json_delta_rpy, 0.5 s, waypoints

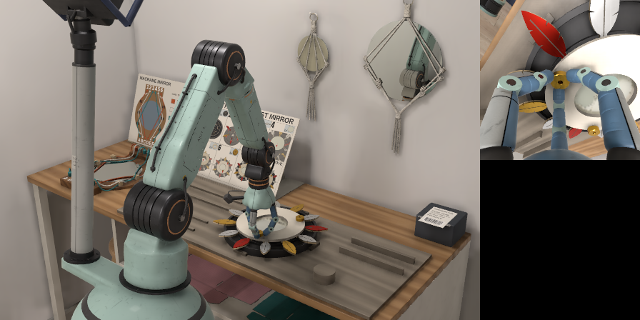R 397 45 66, 0 0 -100, 96 28 0, 20, tips 0 -18 146, 17 9 146, -15 7 146. Base. Camera -857 -932 950, 71 59 -38, 64 -77 -2

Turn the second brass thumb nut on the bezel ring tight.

{"arm": {"position": {"x": 0.1, "y": -0.2, "z": 0.2}, "rotation": {"roll": 0.0, "pitch": 0.0, "yaw": -8.7}, "grip": 0.04, "thumb": {"thumb_x": 0.0, "thumb_y": 13.2, "thumb_z": -6.5}, "index": {"index_x": -18.0, "index_y": -6.8, "index_z": -9.1}, "middle": {"middle_x": 14.7, "middle_y": -11.1, "middle_z": -9.1}}, "base": {"forward": 0.0, "left": 0.4, "turn_left": 0.0}}
